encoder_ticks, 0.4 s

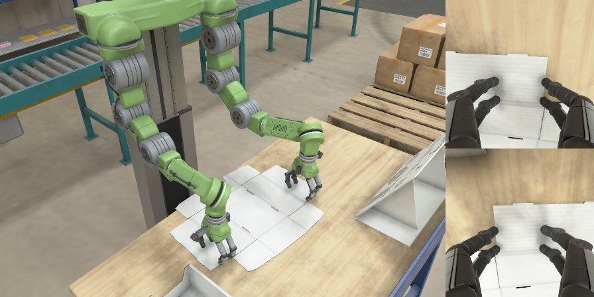R joints 2 -10 59 49 134 129 -48, 491 -210 839, -8 0 -100, -100 -1 8, 70, tips 18 -43 146, 18 43 145, -18 43 145, -18 -44 145. L joints 2 -3 41 65 127 139 -54, 490 210 839, -8 0 -100, 100 1 -8, 70, tips 18 43 146, 18 -43 145, -18 -43 145, -18 44 145. Torso joints 744. Base. Camera 1193 -727 1839, -64 52 -57, 66 75 -5
2066,1935,2725,2601,3569,3512,1498,70,18,-43,146,18,43,145,-18,43,145,-18,-44,145,2068,2013,2519,2792,3493,3626,1431,70,18,43,146,18,-43,145,-18,-43,145,-18,44,145,744,0,0,2048

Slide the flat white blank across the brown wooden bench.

2067,1886,2750,2629,3557,3529,1491,69,18,-43,146,18,43,145,-18,43,145,-18,-43,145,2067,1972,2542,2815,3478,3647,1416,70,18,43,146,18,-43,145,-18,-43,145,-18,42,145,744,0,0,2048
